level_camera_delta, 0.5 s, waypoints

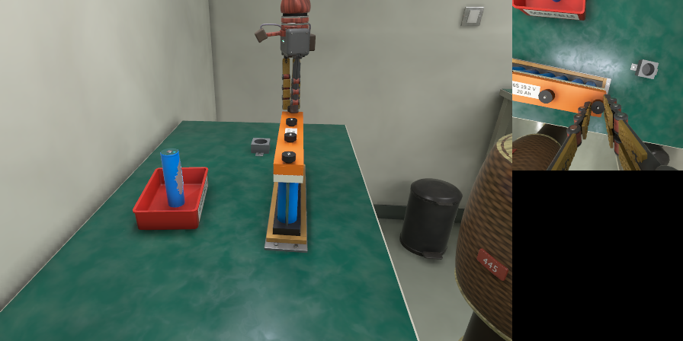R 90 244 860, 1 100 0, -13 0 99, 23. Base. Camera 444, -1 45 89, 100 1 0

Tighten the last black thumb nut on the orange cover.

R500500501501557500511 B500500500
